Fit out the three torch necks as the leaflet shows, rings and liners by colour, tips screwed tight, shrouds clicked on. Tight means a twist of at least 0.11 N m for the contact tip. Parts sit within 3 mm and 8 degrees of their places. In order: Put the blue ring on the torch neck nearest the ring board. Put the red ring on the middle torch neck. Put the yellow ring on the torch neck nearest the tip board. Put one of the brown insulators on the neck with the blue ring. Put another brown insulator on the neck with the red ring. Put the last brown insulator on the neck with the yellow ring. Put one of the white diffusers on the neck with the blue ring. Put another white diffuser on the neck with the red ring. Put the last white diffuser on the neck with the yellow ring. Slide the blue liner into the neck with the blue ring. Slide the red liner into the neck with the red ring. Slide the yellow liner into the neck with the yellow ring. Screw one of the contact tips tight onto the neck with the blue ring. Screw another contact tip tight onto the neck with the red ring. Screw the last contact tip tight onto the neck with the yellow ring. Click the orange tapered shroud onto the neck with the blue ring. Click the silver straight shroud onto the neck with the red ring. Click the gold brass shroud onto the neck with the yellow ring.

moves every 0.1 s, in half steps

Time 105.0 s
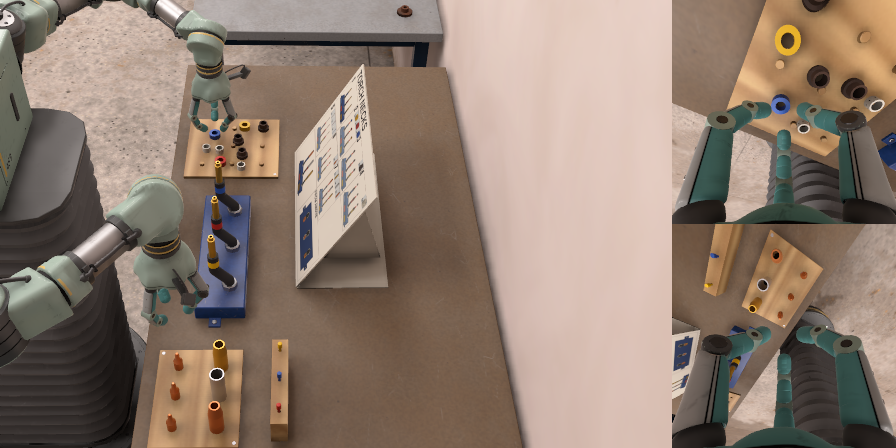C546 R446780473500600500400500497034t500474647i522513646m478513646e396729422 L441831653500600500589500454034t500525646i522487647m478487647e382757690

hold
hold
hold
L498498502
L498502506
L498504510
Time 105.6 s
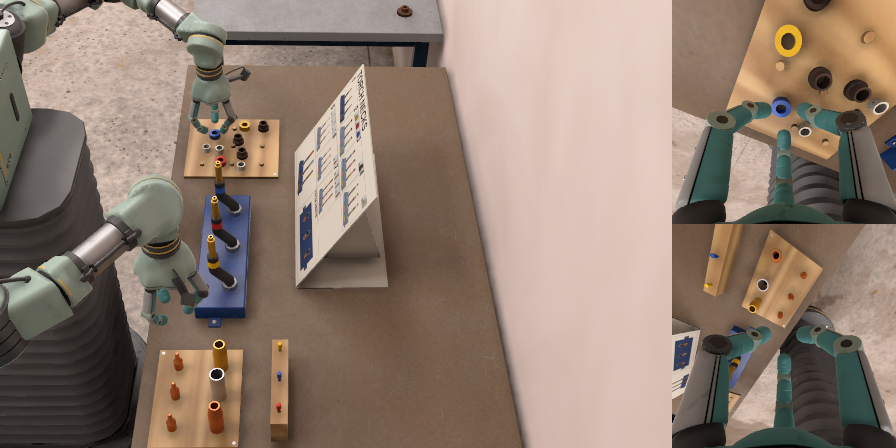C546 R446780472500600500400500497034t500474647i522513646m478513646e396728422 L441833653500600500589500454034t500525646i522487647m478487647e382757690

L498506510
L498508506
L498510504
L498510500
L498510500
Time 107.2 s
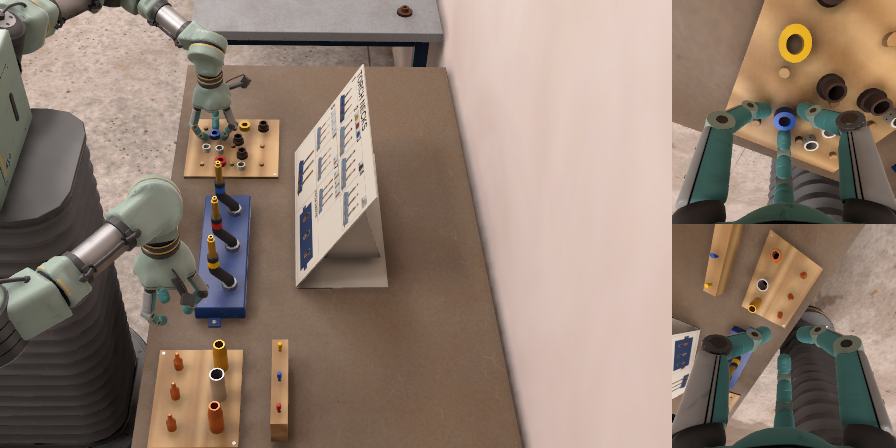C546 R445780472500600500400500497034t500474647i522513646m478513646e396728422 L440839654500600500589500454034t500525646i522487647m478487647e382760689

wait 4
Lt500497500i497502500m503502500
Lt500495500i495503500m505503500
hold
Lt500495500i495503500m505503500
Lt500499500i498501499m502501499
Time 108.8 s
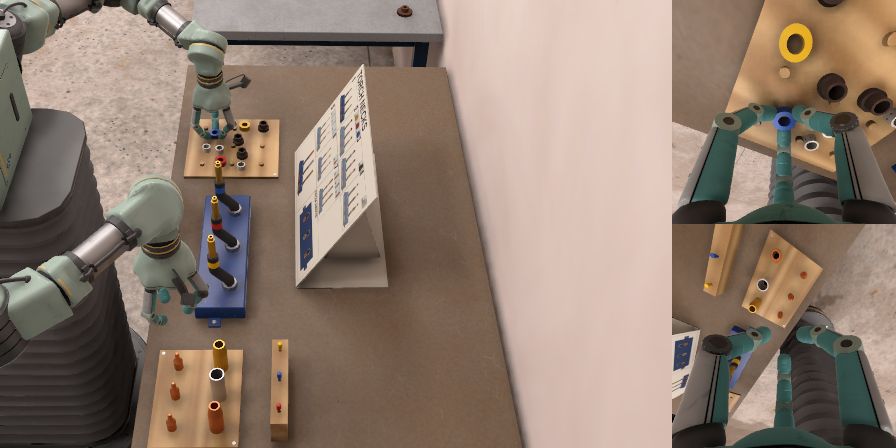C546 R446780472500600500400500497034t500474647i522513646m478513646e396729422 L440839654500600500589500454021t500519646i516491646m484491646e382760689

L501442482500496500500
L503434466498492502500
L508428438496486504500
L513428418496482506500
L516426403496480506500
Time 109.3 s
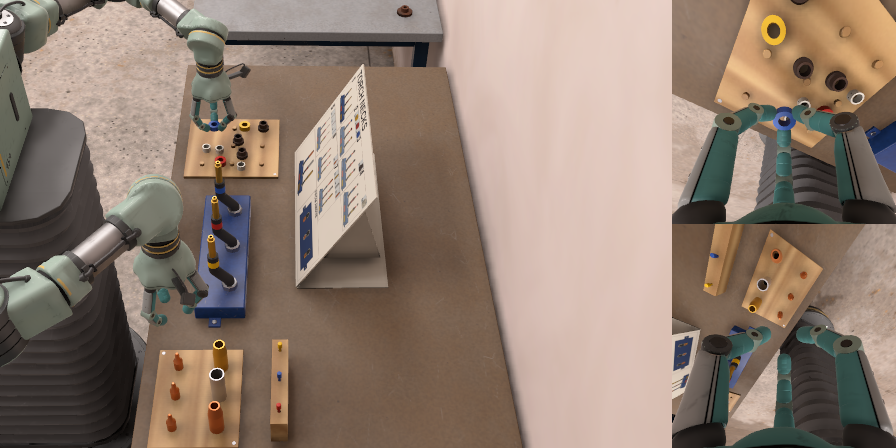C546 R445780473500600500400500497034t500474647i522513646m478513646e396728422 L442826646499600498592501460021t500519646i516491646m484491646e386756688

L516424397496478504500
L514424394494478506500
L514426394494478506500
L516426395494478506500
L516426395494478506500
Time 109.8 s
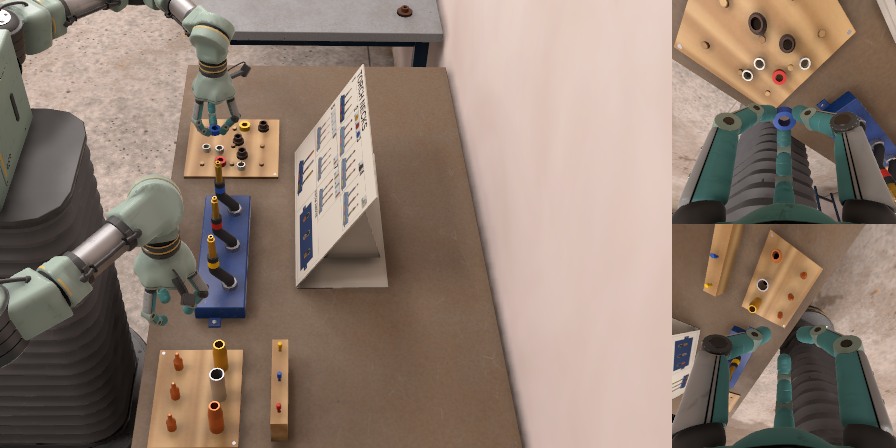C546 R446780472500600500400500497034t500474647i522513646m478513646e396728422 L445812626496600494596503473021t500519646i516491646m484491646e400753679

L516424395494478506500
L516426395494478504500
L516432393494478504500
L516442389494478504500
L516458391494478506500
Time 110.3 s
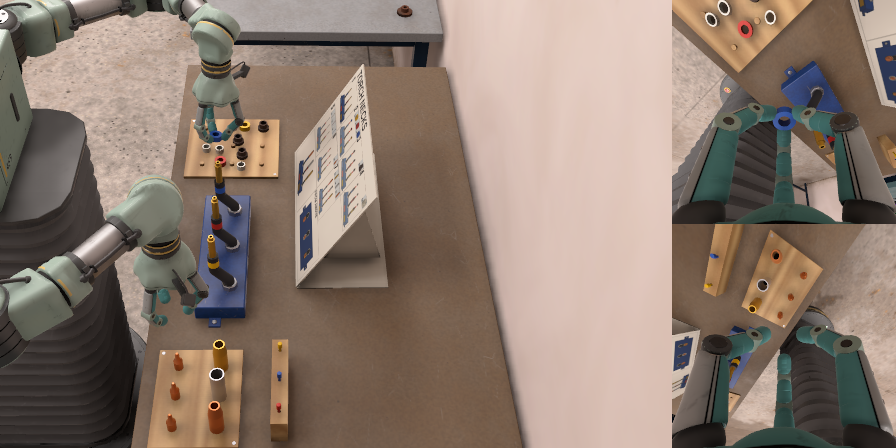C546 R446780472500600500400500497034t500474647i522513646m478513646e396728422 L449797603494599489599505489021t500519646i516491646m484491646e415748666

L516472397494480506500
L513486416496482504500
L508496438496486504500
L503500466
hold
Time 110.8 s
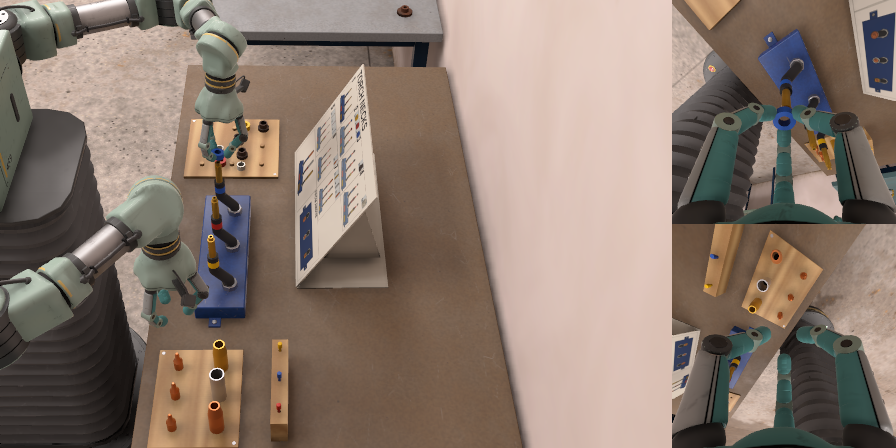C546 R446780472500600500400500497034t500474647i522513646m478513646e396728422 L452793584492599485600509503021t500519646i516491646m484491646e424749653

hold
hold
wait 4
L498498504
hold
hold
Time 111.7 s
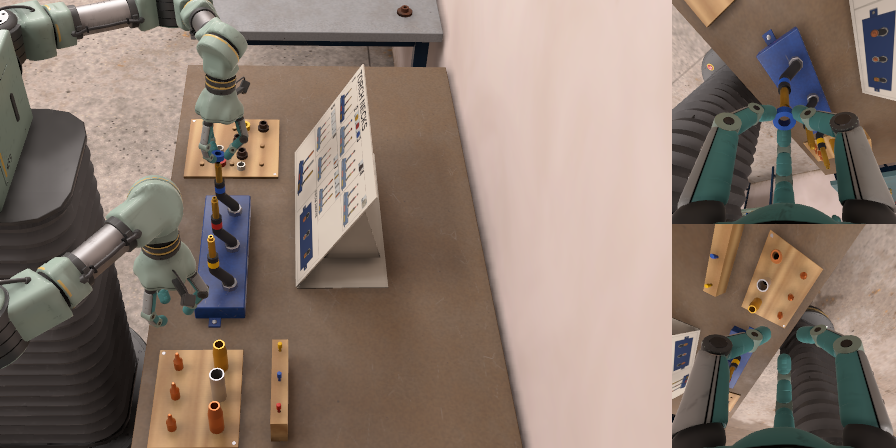C546 R446780472500600500400500497034t500474647i522513646m478513646e396728422 L452793584492598485600509503021t500519646i516491646m484491646e424749653

hold
hold
L498502502
L498508502500498498500
L496512500
L496512500
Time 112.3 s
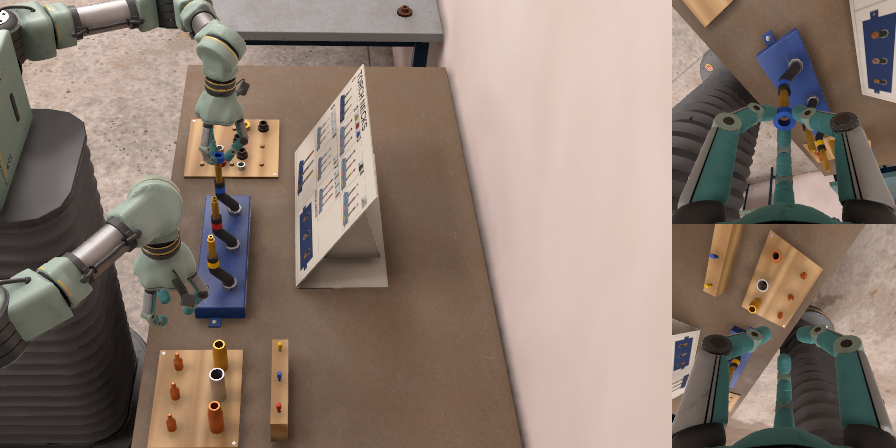C546 R446780472500600500400500497034t500474647i522513646m478513646e396729422 L452795584493599485600508504021t500519646i516491646m484491646e424750653

L496512500
L498512502
L498510502
L498508502
L496504500
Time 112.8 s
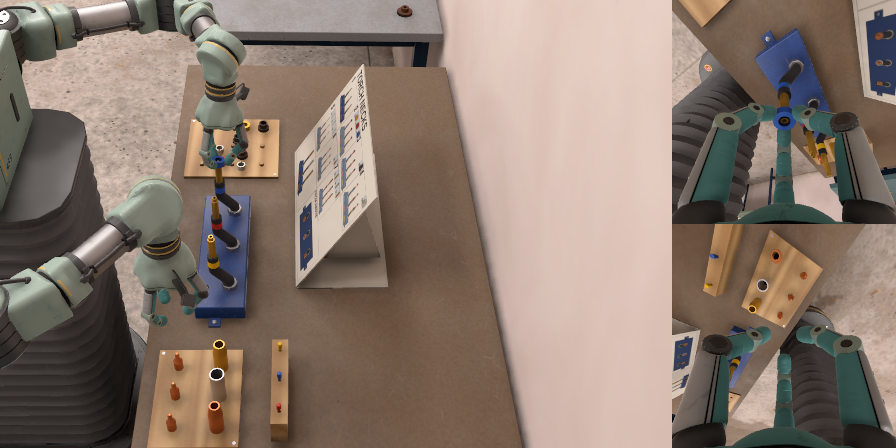C546 R446780472500600500400500497034t500474647i522513646m478513646e396728422 L452797583492599485600508504021t500519646i516491646m484491646e424752653

L496502498502500498500
L496500498
L496500496510500494500t500491496i489506495m510507495
L494502496518500489500
L494504496523500487500
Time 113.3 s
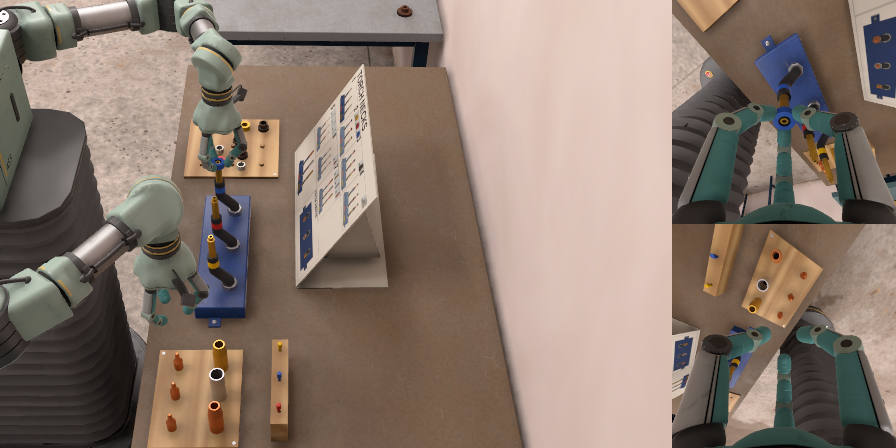C546 R446780472500600500400500497034t500474647i522513646m478513646e396728422 L452798583497600492600504504021t500519646i516491646m484491646e425751651

L496506498522500489500
L496508500516500493500
L498510502
L498512502
L498514502
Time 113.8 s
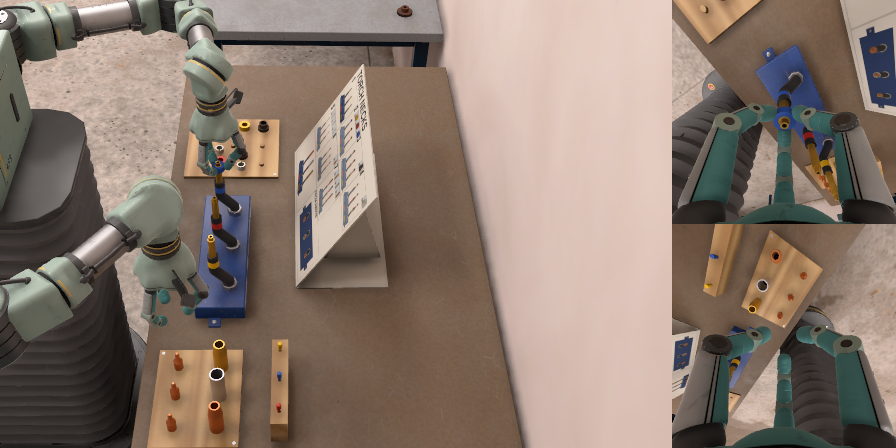C546 R446780472500600500400500497034t500474647i522513646m478513646e396728422 L452801583501600501600499504021t500519646i516491646m484491646e427748648

L498514502
L498512502
L498512502
L498512502
L498512502
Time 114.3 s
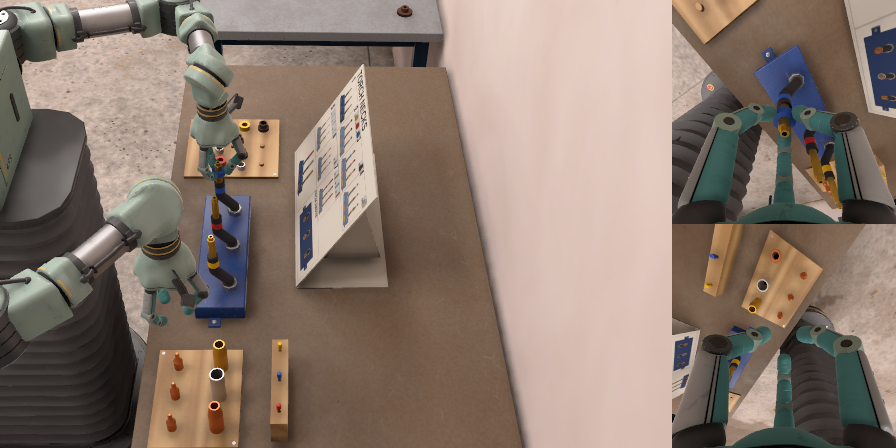C546 R446780472500600500400500497034t500474647i522513646m478513646e396728422 L452804583501600501600499504021t500519646i516491646m484491646e427750648

L498512502
L498512502
L498512502
L498512502
L498510502
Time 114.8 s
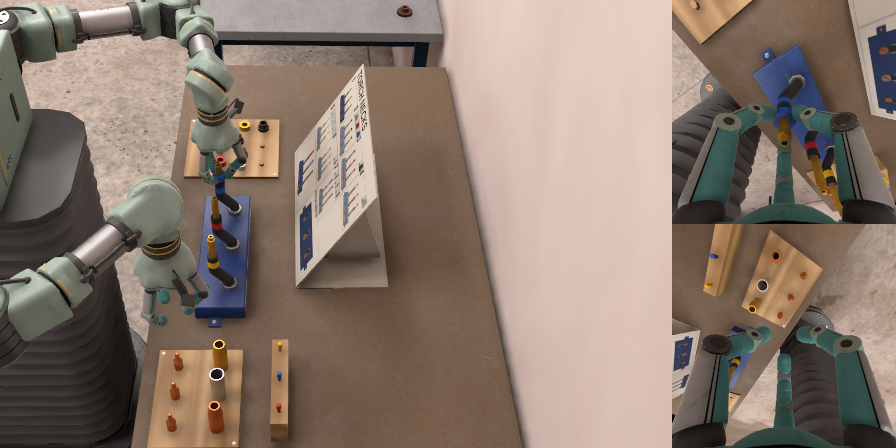C546 R446780472500600500400500497034t500474647i522513646m478513646e396728422 L452807583501600501600499504021t500519646i516491646m484491646e426752648

L498510502
L498510502
L498510502
hold
hold
Li491506495m510506495
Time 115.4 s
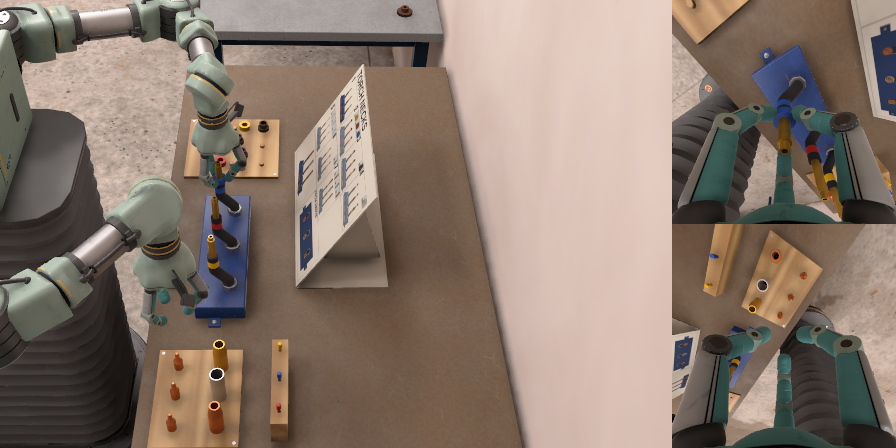C546 R445780472500600500400500497034t500474647i522513646m478513646e396728422 L452809583501600501600499504022t500520646i516491646m483491646e426754648

L498500502t500496498i495503498m505503498
L498498502t500501500i500500501m500500501
Lt500502500i501499500m499499500
L498494502t500503500i502499500m498499500
L498482502t500504500i503498499m497498499
L498464502t500503500
L496440502t500501500i503498500m497499500
L496422506t500501500m498499500
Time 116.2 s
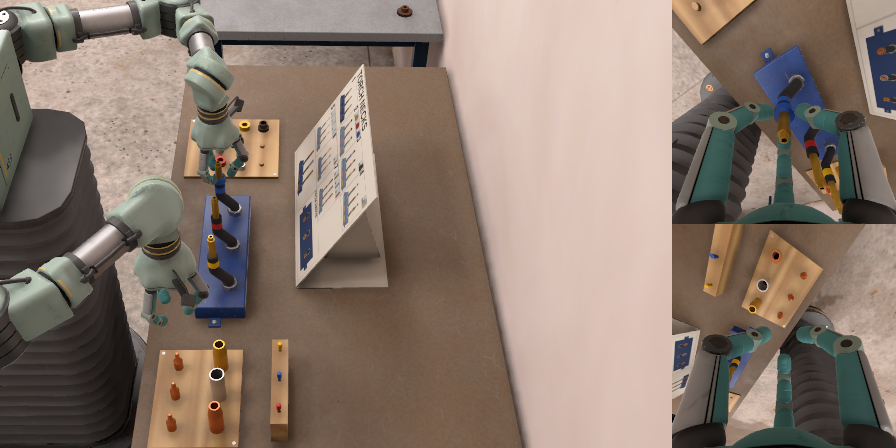C546 R446780472500600500400500497034t500474647i522513646m478513646e396728422 L452804583501600501600499504031t500524646i520488646m480489646e426751648

L493422518500494500500i502499500
L493436536500486500500m499499500
L490466564500476500500
L487492586500468500500i501500501
L486522598498462500500t500501501
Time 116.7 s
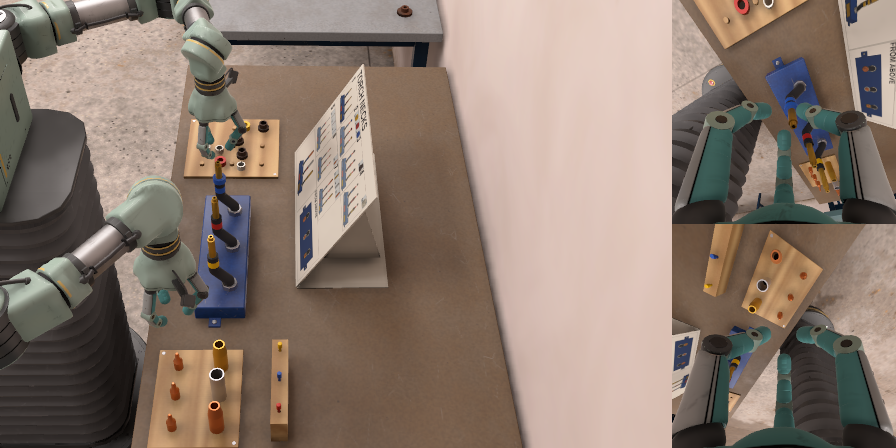C546 R446780472500600500400500497034t500474647i522513646m478513646e396728422 L451794589501600501599499513033t500525646i521487646m478488646e423744655

L486544600498460500500
L487564592500458500500
L487578586500460500500e448562556
L487584580500460500500
L487586578500460500500
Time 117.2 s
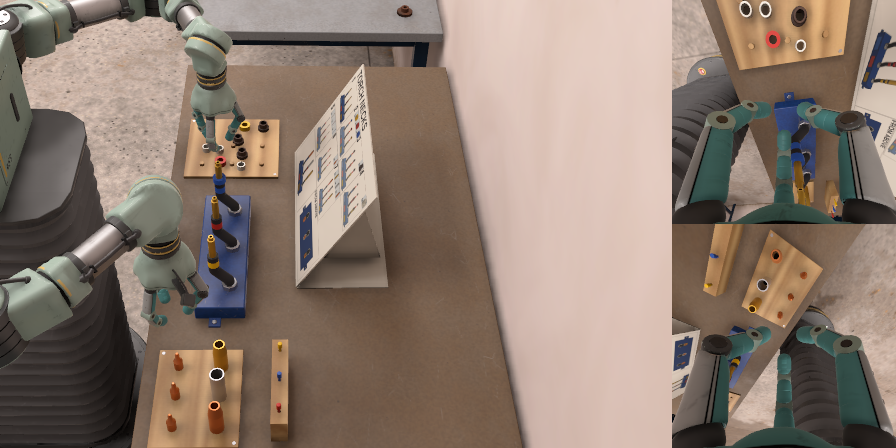C546 R445780472500600500400500497034t500474647i522513646m478513646e396729422 L449805609501600500591499541035t500526647i522487647m478488646e411754670

L489586576500460500500
L487588576500460500500
L489584574500460500500
L489580570500460500500
L492568552500464500500
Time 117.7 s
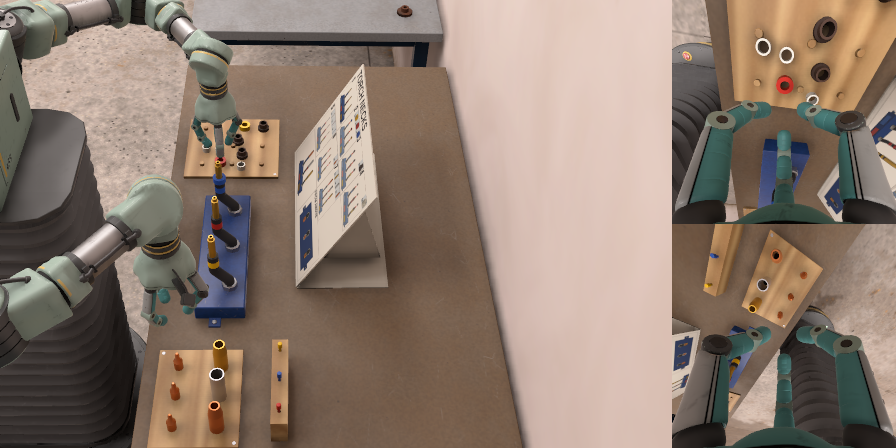C546 R445780472500600500400500497034t500474647i522513646m478513646e396729422 L447825626500600500573500568035t500526647i522487647m478488646e399765678

L493554534500472500500
L495532516
L498514506500492500500
hold
hold
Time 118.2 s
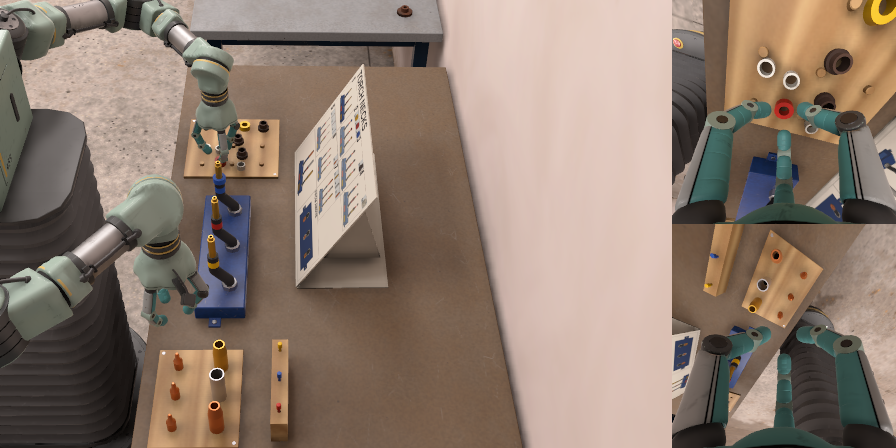C546 R446780472500600500400500497034t500474647i522513646m478513646e396729422 L446833630500600500564500577035t500526647i522487647m478488646e396769679

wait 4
L498496498
hold
hold
hold
L498510500
L498524500
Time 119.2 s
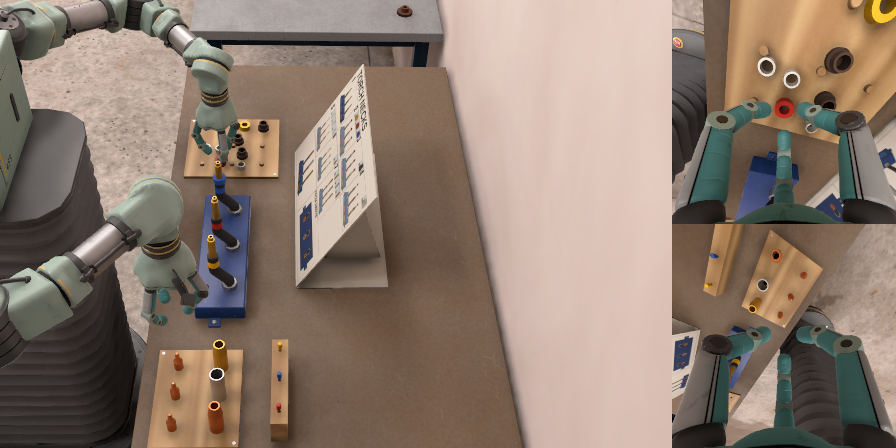C546 R446780472500600500400500497034t500474647i522513646m478513646e396729422 L446833630500600500564500577035t500526647i522487647m478488646e396769679

L498534500
L498534500
L498524500
hold
hold
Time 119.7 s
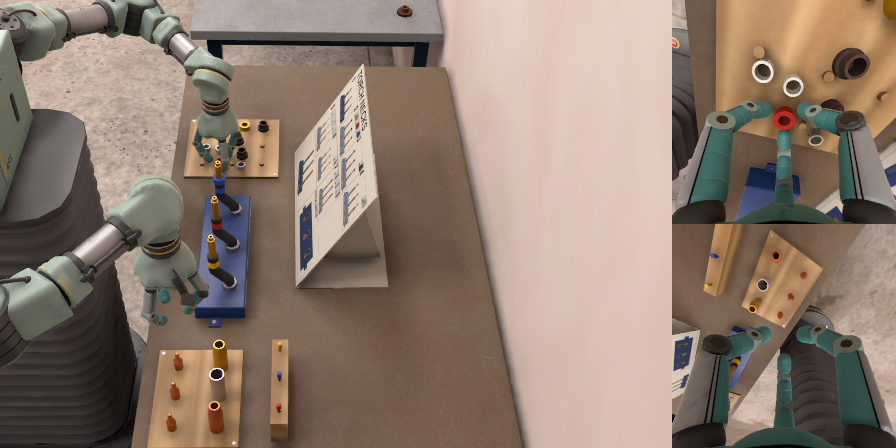C546 R446780472500600500400500497034t500474647i522513646m478513646e396729422 L446839630500600500564500577035t500526647i522487647m478488646e395772678

hold
Lt500495500i496502500m503501501
Lt500494500i495503500
Lt500494499m504502500
Lt500495500i495503500m505503500
Lt500497499i496502498m504502498
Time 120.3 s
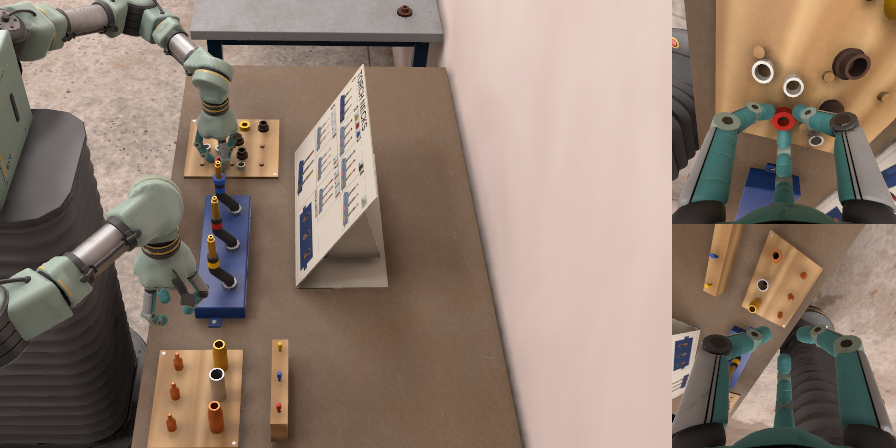C546 R446780472500600500400500497034t500474647i522513646m478513646e396729422 L446839630500600500564500577025t500519647i518490647m482489647e395772678

Lt500494497i492504496m508505496
Lt500491495i488507493m512507493
L498498500t500491496m512507494
hold
hold
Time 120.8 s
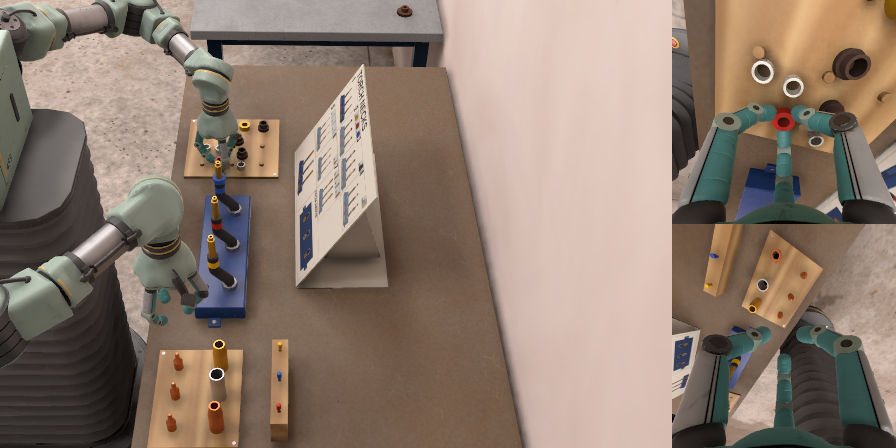C546 R446780472500600500400500497034t500474647i522513646m478513646e396729422 L446839630500600500564500577021t500518646i516491646m483490646e395772678

L498478500
L498458496
L501430482498508498500
L501412462498516500500
L504400442496524500500
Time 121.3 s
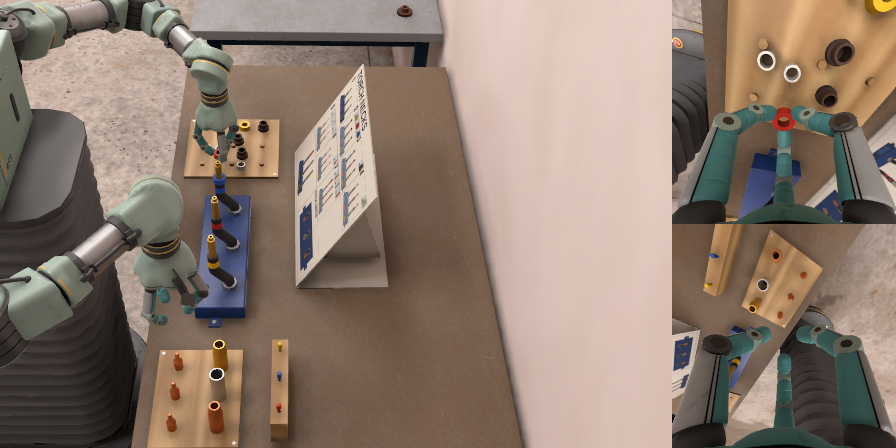C546 R445780472500600500400500497034t500474647i522513646m478513646e396729422 L446830627500600499566500575021t500518646i516491646m483491646e397768679

L505394426494530502500
L507392418492534502500
L507390414492536502500
L505390412492534500500
L505392410492534500500
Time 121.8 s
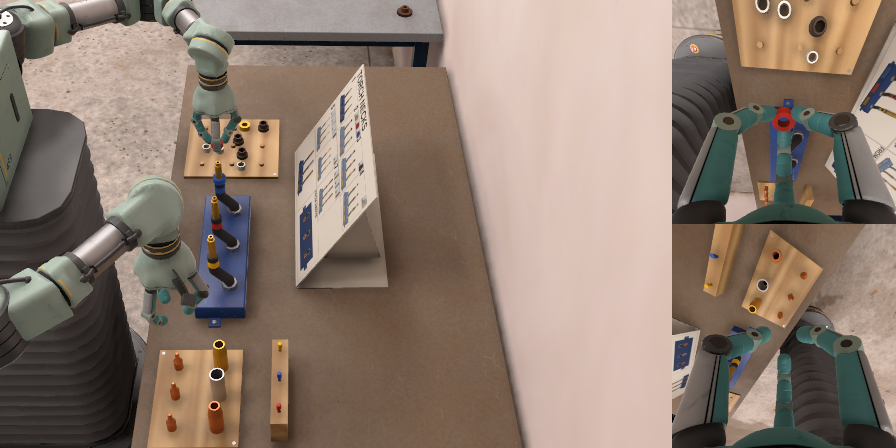C546 R446780472500600500400500497034t500474647i522513646m478513646e396729422 L448810612499600495581504559021t500518646i516491646m483491646e409757671

L508404402492534500500
L510420392494534502500
L511446380494534502500
L511470372492534502500
L511486366492536500500
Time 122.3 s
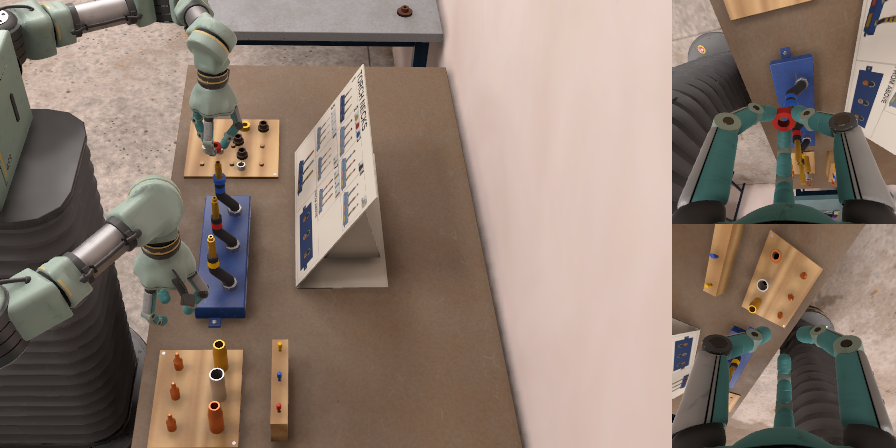C546 R446780472500600500400500497034t500474647i522513646m478513646e396729422 L450793590497599491593507537021t500518646i516491646m483491646e423749655

L513494366492536500500
L511496374492534500500
L510500386492534500500
L507504412492528500500
L504508440494524500500
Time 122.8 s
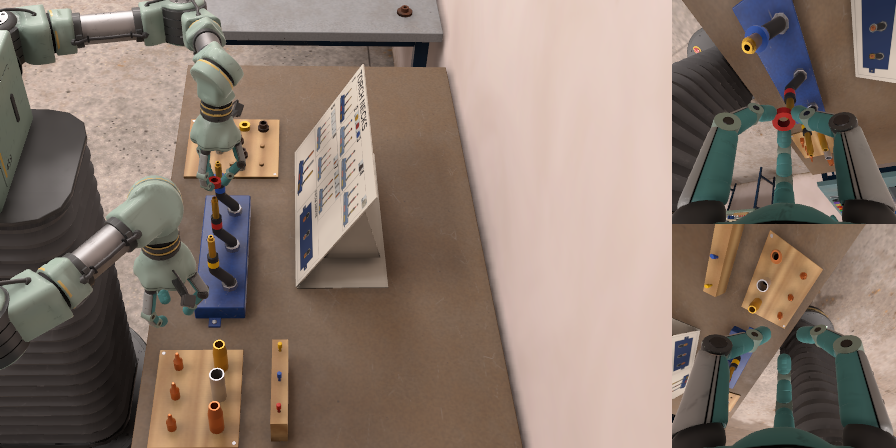C546 R446780472500600500400500497034t500474647i522513646m478513646e396729422 L453793561493599486599509510021t500518646i516491646m483491646e432748634

L501508470t500491496i490507495m512505495
L498504488
L498500498498502498500
hold
hold
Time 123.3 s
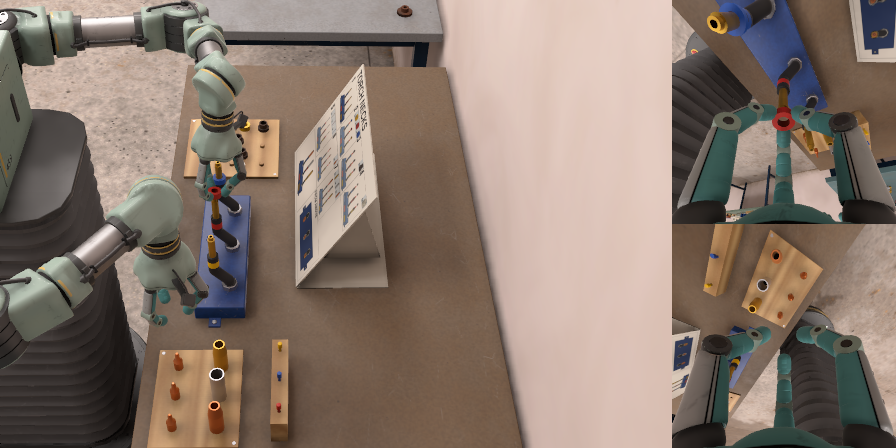C546 R446780472500600500400500497034t500474647i522513646m478513646e396729422 L454794557492599485600508504021t500518646i517491646m484490646e433749630

hold
hold
Li489506495m510507495
L496498504
L496498506
hold
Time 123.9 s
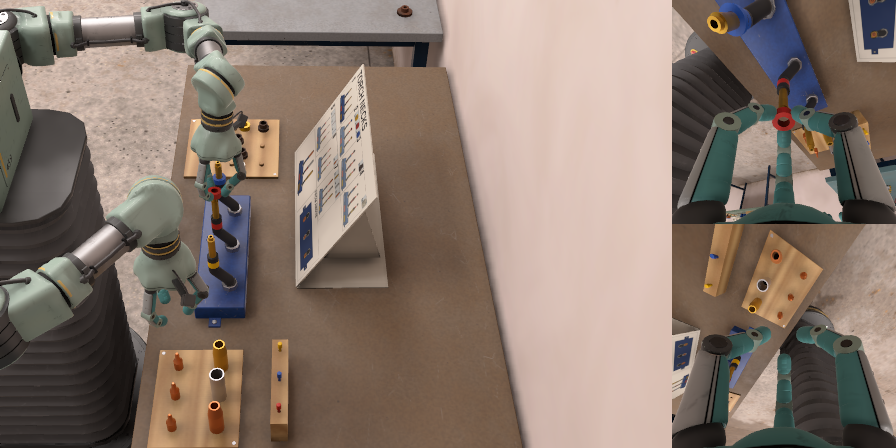C546 R446780472500600500400500497034t500474647i522513646m478513646e396729422 L454794557492599485600508504021t500518646i516491646m483491646e433749631

hold
hold
hold
L498502502
L498506502
L498512502
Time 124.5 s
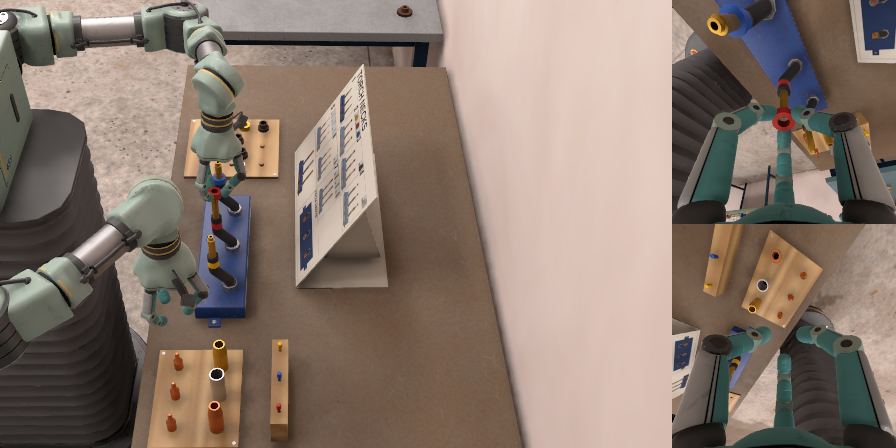C546 R446780472500600500400500497034t500474647i522513646m478513646e396729422 L454795557492599485600508504021t500518646i516491646m483491646e433749631

L498512502
L498512502500500498500
L498510502
hold
L496502500
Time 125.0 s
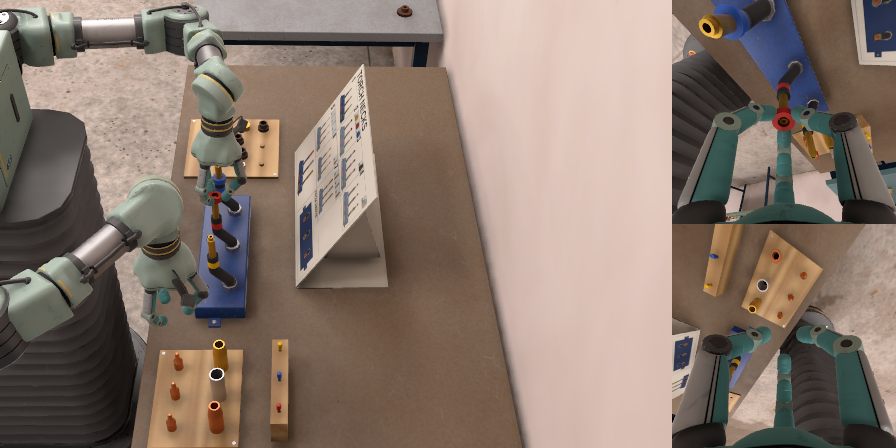C546 R446780472500600500400500497034t500474647i522513646m478513646e396729422 L454798557493599485600507504021t500518646i516491646m483491646e433751631

L496500498
L496502496502500498500
L496502496510500494500
L494502496518500489500e509482466
L494502498523500487500
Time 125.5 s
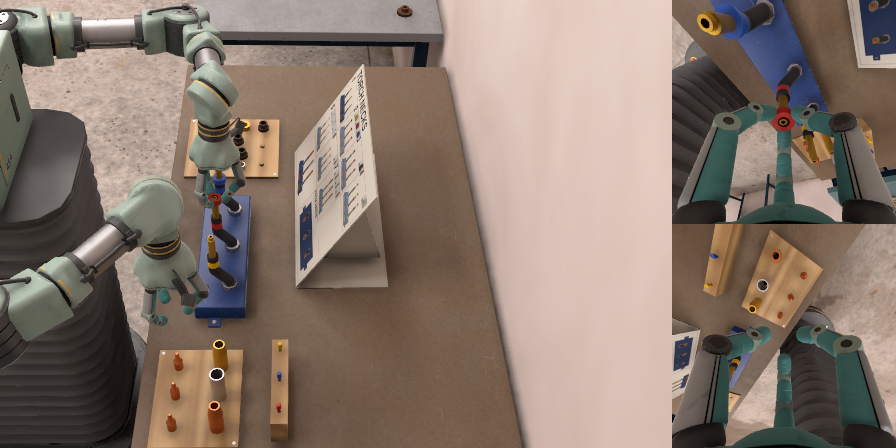C546 R446780472500600500400500497034t500474647i522513646m478513646e396729422 L453799557497600492600504504021t500518646i516491646m483491646e434750629

L494506498522500489500
L496508500514500493500
L498510502508500496500
L498512502
L498512502
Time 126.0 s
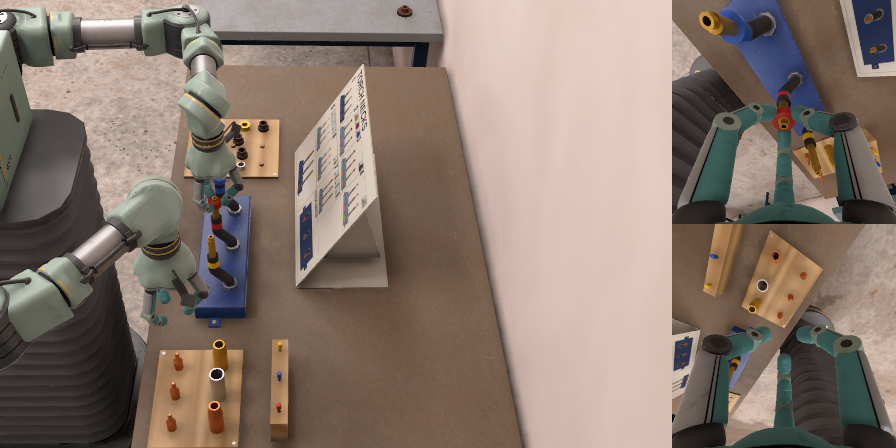C546 R446780472500600500400500497034t500474647i522513646m478513646e396729422 L453801556501600500600499504021t500518646i516491646m483491646e435748624

L498512502
L498512502
L498512502
L498512502t500490496i490506496m511505495
L498512502
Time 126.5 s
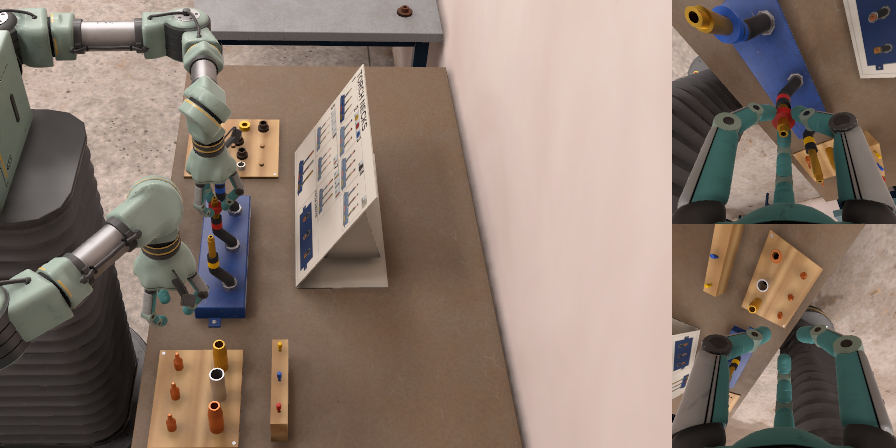C546 R446780472500600500400500497034t500474647i522513646m478513646e396729422 L453804556501600500600499504021t500518646i517491646m483490646e435750624

L498512502
L498512502t500491496i489507494m511507495
L498512502
L498512502
L498512502
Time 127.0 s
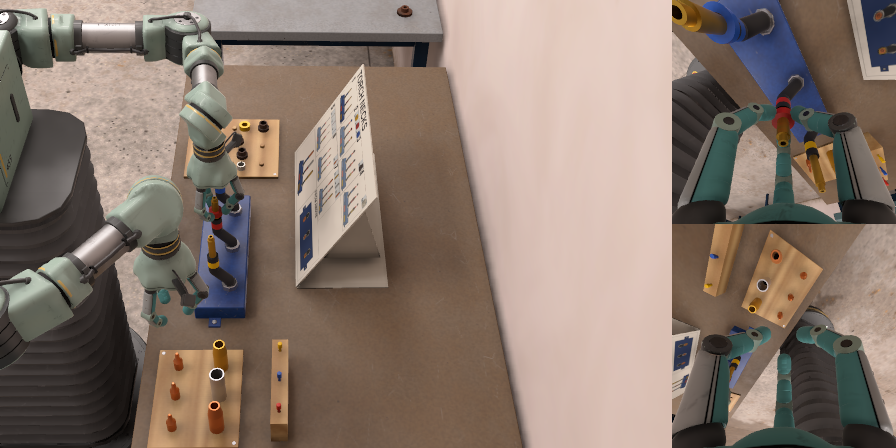C546 R446780472500600500400500497034t500474647i522513646m478513646e396729422 L453807556501600500600499504021t500517646i516491646m483490646e434752624

L498512502
L498510502
L498508502
hold
hold
Lt500492496i490506495m510506495
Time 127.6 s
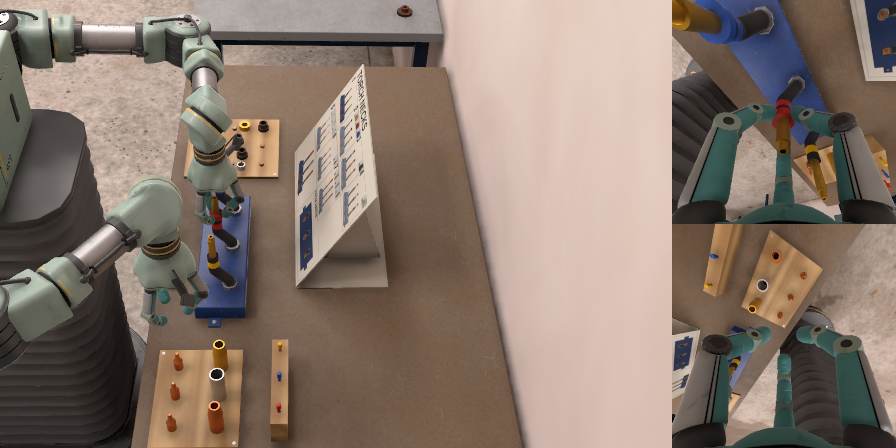C546 R445780472500600500400500497034t500474647i522513646m478513646e396729422 L453809556501600500600499504022t500518646i517491646m483490646e434753624

L498498502t500496498i496503498m505503498
Lt500501500i501500500m499500500
L498494502t500502500i501499500m498499500
L498480502t500503500i502499500m497498500
L498464502t500504500i503498500m497498500
L496438504i503498500m497498500
L496420508t500503500m498499500
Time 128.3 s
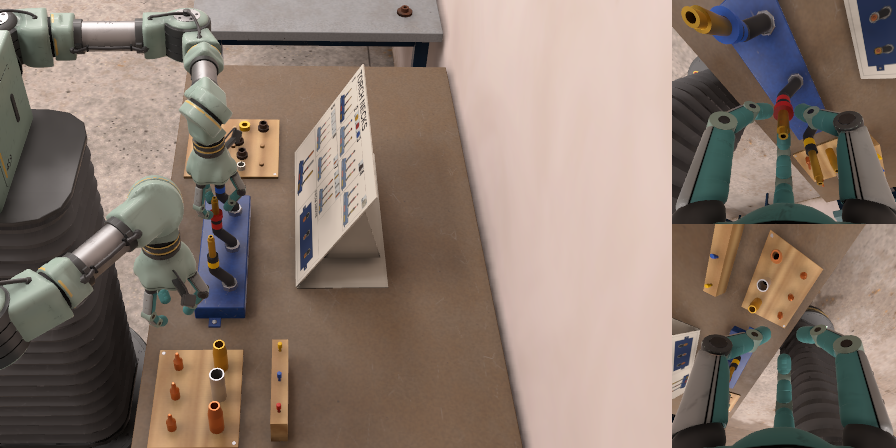C546 R446780472500600500400500497034t500474647i522513646m478513646e396729422 L453803557501600500600499504031t500523646i520489646m479487646e435750624

L497422522500496500500t500502500i502499500
L498436542500494500500t500502500
L501462572500488500500i501499500e486482558
L502480600500486500500e477500583
L503492620500484500500
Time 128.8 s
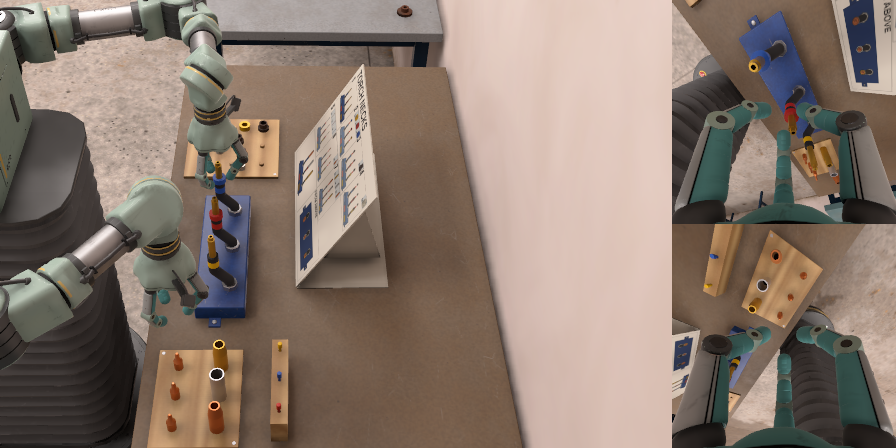C546 R446780472500600500400500497034t500474647i522513646m478513646e396729422 L454793566501600500600499510034t500525646i522487646m478487646e432743633

L503496630500484500500
L503500632500482500500
L501504632500482500500
L501516632500482500500
L501528630500484502500
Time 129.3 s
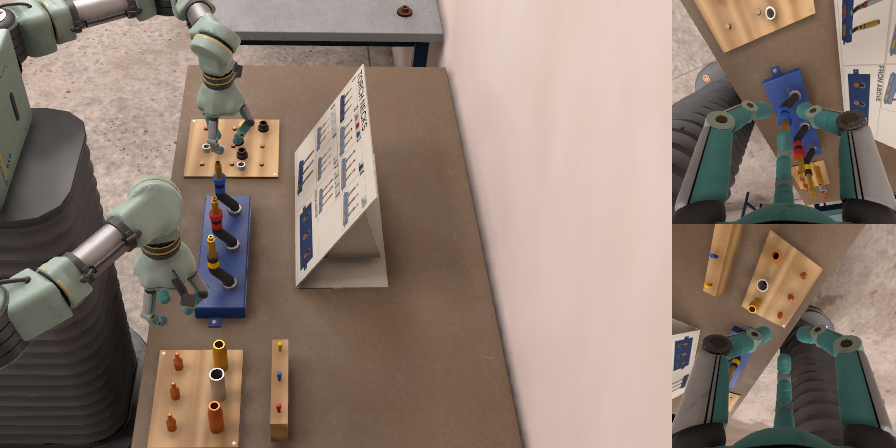C546 R445780472500600500400500497034t500474647i522513646m478513646e396728422 L455794597501600500597499523034t500525646i522487646m478487646e422744656

L501544626500484502500
L503554620500484500500
L502560618500482500500
L504562616500482500500
L502564616502482500500
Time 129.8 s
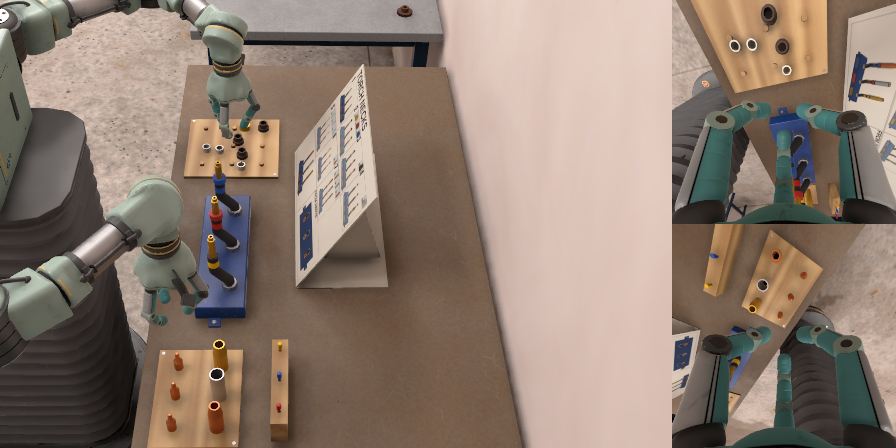C546 R446780472500600500400500497034t500474647i522513646m478513646e396728422 L456806622500600499594500535034t500525646i522487646m478487646e409750672

L502564616502482500500
L502564616500484500500
L502564616500484500500
L502564616500484500500
L502564614500482498500
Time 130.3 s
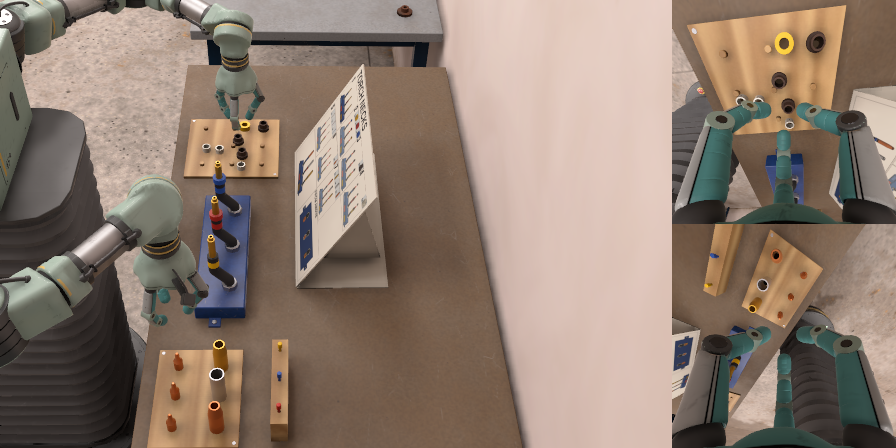C546 R445780472500600500400500497034t500474647i522513646m478513646e396728422 L457820646500600500589501546034t500525646i522487646m478487646e397755681

L502560608500482498500
L502554596502482498500
L501548570502486500500
L500540544502488500500
L499526522
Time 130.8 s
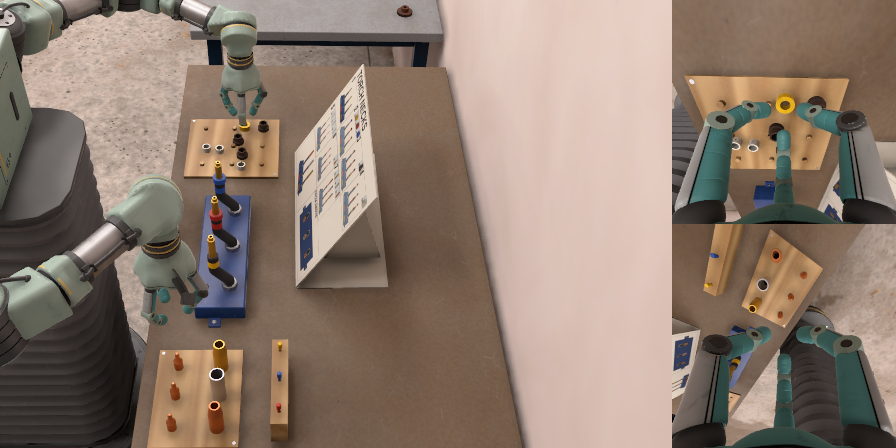C546 R446780473500600500400500497034t500474647i522513646m478513646e396728422 L457832663500600500583500556034t500525646i522487646m478487646e391760684

hold
hold
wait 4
L498498496
hold
hold
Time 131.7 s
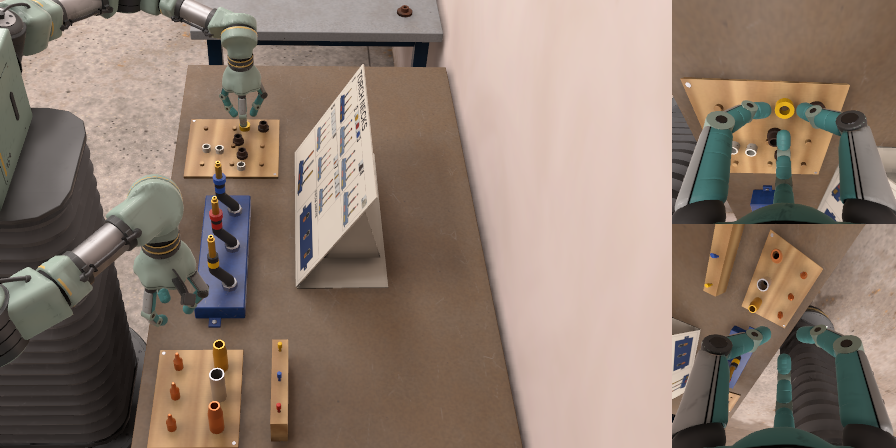C546 R446780473500600500400500497034t500474647i522513646m478513646e396728422 L458833663500600500582500557034t500525646i522487646m478487646e391761684

hold
hold
L498508500
L498522500
L498532500
L498532500
